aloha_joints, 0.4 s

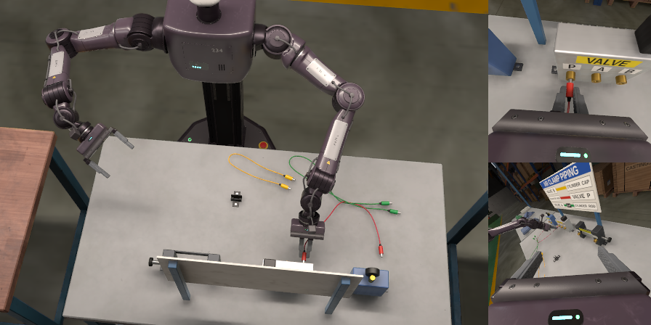R joints 3 75 12 113 -52 31 -92, 507 -246 324, 45 81 -39, 73 -58 -36, 110. L joints 64 59 -80 78 -34 -18 -84, 675 376 64, 65 -1 -76, -1 -100 0, 13. Torso joints 785. Base. Camera 1275 248 1954, -44 -5 -90, -10 100 -1
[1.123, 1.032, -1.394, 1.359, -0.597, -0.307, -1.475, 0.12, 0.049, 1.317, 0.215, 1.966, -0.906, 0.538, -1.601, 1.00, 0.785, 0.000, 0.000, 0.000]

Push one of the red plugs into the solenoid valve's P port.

[1.134, 0.967, -1.395, 1.261, -0.582, -0.286, -1.506, 0.00, 0.077, 1.330, 0.173, 1.957, -0.889, 0.542, -1.597, 1.00, 0.785, 0.000, 0.000, 0.001]
